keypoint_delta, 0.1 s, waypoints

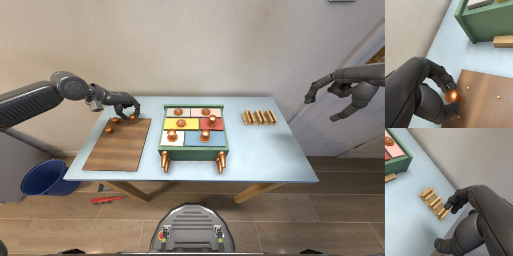R 344 237 247, 0 100 0, -33 0 94, 55, tips 15 12 125, 24 81 125, 6 82 125, -10 40 66, -22 39 59. L -262 414 378, 1 100 -1, -71 0 -71, 21, tips 15 -27 124, 23 -62 125, 6 -63 124, -10 -40 61, -21 -40 55. Base. Head 0 46. Camera 467, 0 80 60, 100 0 0

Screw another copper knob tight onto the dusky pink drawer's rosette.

R501500499500501497498500506t500499500i500500500m500500500r500500500l500501500 L515447498511500509487500492t501490498i499504498m500504499r500500497l500500498 B500500500 E501500
